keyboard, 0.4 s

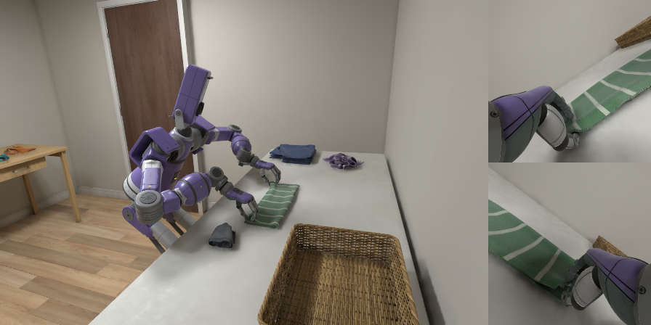R -6 585 1114, 19 98 -7, 92 -20 -34, 20, tips 16 33 123, 21 69 125, 4 68 125, -13 69 121. L 129 586 1499, 35 91 -21, -85 41 34, 30, tips 15 -25 124, 20 -70 125, 4 -69 125, -13 -69 122. Base. Camera 1393, -1 30 95, 100 5 0

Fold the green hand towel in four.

R> a2 r4 w1 z8 thumb -1 -3 1 index 0 1 1 middle 0 1 1 ring 0 2 0 L> a2 r3 w1 x1 index 1 1 0
